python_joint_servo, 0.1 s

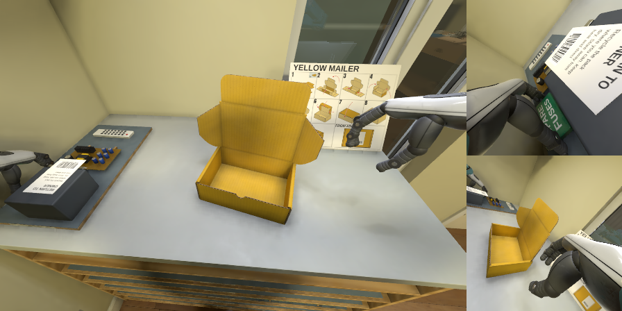R joints 94 60 -58 118 96 -68 22, 467 -160 1097, -3 25 -97, 75 65 14, 48, tips 15 15 124, 21 78 125, 4 78 125. L joints 65 115 -79 101 92 -29 0, 343 651 911, -3 14 -99, -98 -19 0, 96, tips 15 10 123, 21 -100 126, 4 -104 125. Torso joints 254. Base. Head 14 43. Camera 170 21 1314, 71 18 -68, 25 -97 0
right.servo_j([1.633, 1.047, -1.018, 2.065, 1.675, -1.190, 0.381])
right.gripper.move(0.048)
right.move_thumb(0.015, 0.015, 0.124)
right.move_index(0.021, 0.078, 0.125)
right.move_middle(0.004, 0.078, 0.125)
left.servo_j([1.129, 2.005, -1.386, 1.762, 1.607, -0.507, -0.004])
left.gripper.move(0.096)
left.move_thumb(0.015, 0.010, 0.123)
left.move_index(0.021, -0.100, 0.126)
left.move_middle(0.004, -0.104, 0.125)
torso.move(0.254)
base.move(0.000, 0.000, 0.000)
head.move(0.251, 0.748)

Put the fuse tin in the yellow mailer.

left.servo_j([1.123, 2.001, -1.395, 1.764, 1.594, -0.493, 0.010])
left.move_thumb(0.015, 0.009, 0.124)
left.move_index(0.021, -0.103, 0.124)
